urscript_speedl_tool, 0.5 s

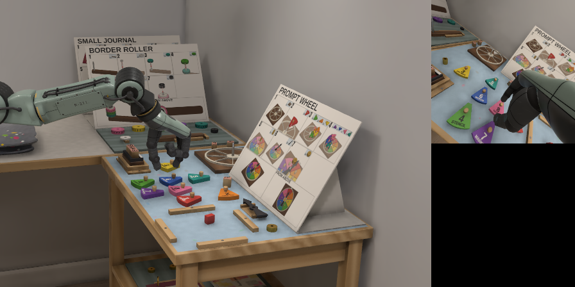R -106 606 1804, -5 100 8, 88 0 48, 19, tips 19 29 148, 20 83 150, 8 52 90, -13 49 79. Base. Camera 690, 1 29 96, 100 -4 0

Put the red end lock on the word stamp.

speedl(in_tool([-0.151, 0.001, -0.004, -0.01, -0.69, -0.15]), a=5)
rq_move(213)
set_thumb([0.000, 0.000, 0.000])
set_index([0.000, 0.000, 0.000])
set_middle([0.000, 0.000, 0.000])
set_ring([0.000, 0.000, 0.000])
set_base([0.000, 0.000, 0.000])
